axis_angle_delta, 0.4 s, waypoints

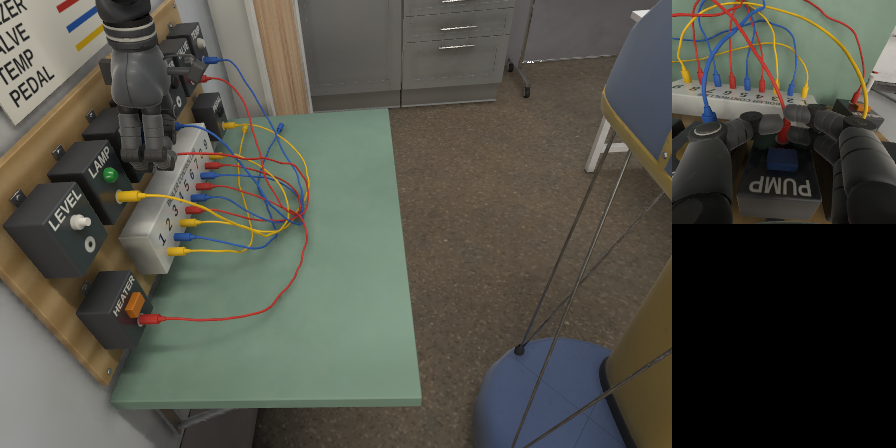R 863 -31 1051, 15 1 -99, -8 100 0, 2, tips 0 -13 159, 15 8 159, -15 15 161. Base. Camera 534 523 1410, 10 -73 -67, -99 -4 -9

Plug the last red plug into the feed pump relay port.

position: 0.0 -0.2 0.0; rotation: 0.12 0.14 -0.98 0.3; gripper: 2.1; thumb: 0.0 -1.0 0.0; index: 0.0 1.4 0.1; middle: 0.0 0.7 -0.1
base: 0.0 0.0 0.0
